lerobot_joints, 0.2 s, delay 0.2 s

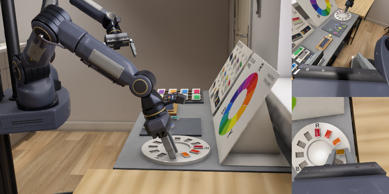R joints 63 44 29 75 139 -35 -2, 483 -611 29, 34 -13 -93, -35 -94 0, 29. L joints -10 17 -5 112 39 47 75, 429 49 233, 13 -72 -68, -99 -13 -5, 110. Torso joints 462. Camera 234 -1562 453, 18 95 -25, 98 -19 -4
{"right_j1.pos": 63.3, "right_j2.pos": 44.0, "right_j3.pos": 29.0, "right_j4.pos": 75.5, "right_j5.pos": 138.9, "right_j6.pos": -35.2, "right_j7.pos": -2.3, "right_grip.pos": 26, "left_j1.pos": -10.0, "left_j2.pos": 16.9, "left_j3.pos": -4.7, "left_j4.pos": 112.1, "left_j5.pos": 38.6, "left_j6.pos": 46.9, "left_j7.pos": 74.8, "left_grip.pos": 100, "t1.pos": 462.2}

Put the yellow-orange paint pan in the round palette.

{"right_j1.pos": 63.4, "right_j2.pos": 43.8, "right_j3.pos": 29.3, "right_j4.pos": 75.5, "right_j5.pos": 139.0, "right_j6.pos": -35.5, "right_j7.pos": -2.7, "right_grip.pos": 40, "left_j1.pos": -10.0, "left_j2.pos": 16.9, "left_j3.pos": -4.7, "left_j4.pos": 112.1, "left_j5.pos": 38.6, "left_j6.pos": 46.9, "left_j7.pos": 74.8, "left_grip.pos": 100, "t1.pos": 462.2}
